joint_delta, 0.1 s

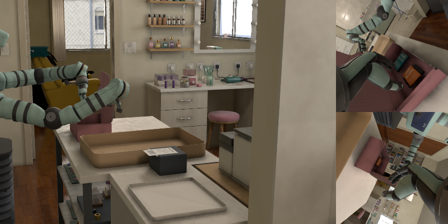R joints 74 37 4 51 146 -134 -86, 643 -215 185, 57 66 -50, -76 65 0, 30, tips 13 18 104, 18 61 105, 4 61 105. L joints 89 54 -59 89 135 -77 -25, 548 72 130, 13 -6 -99, 8 100 -5, 44, tips 13 -11 104, 18 -68 106, 3 -67 105. Torso joints 199. Base. Camera 211 -2218 567, 32 93 -20, 95 -32 1

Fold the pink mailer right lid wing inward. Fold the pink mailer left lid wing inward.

R500500500500500500500499t500501500i500500500m500500500 L416568588553518509330492t500496500i500502500m500501500 B500500500
